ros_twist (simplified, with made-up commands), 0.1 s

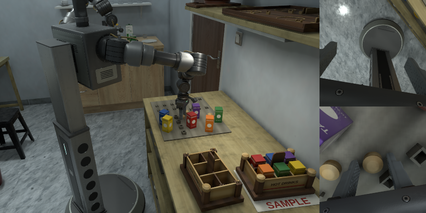R 487 -288 25, 0 0 -100, -93 -36 0, 44. L 338 190 381, 0 0 -100, 0 -100 0, 110. Base. Camera -519 -1152 770, 61 65 -46, 72 -69 -2

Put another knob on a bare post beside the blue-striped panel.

right_twist: {linear: {x: 0.000, y: 0.000, z: 0.000}, angular: {x: 0.00, y: 0.00, z: 0.00}}
right_gripper: {position: 0.004}
left_twist: {linear: {x: 0.000, y: 0.000, z: 0.000}, angular: {x: 0.00, y: 0.00, z: 0.00}}
left_gripper: {position: 0.110}
cmd_vel: {linear: {x: 0.000, y: 0.000}, angular: {z: 0.00}}
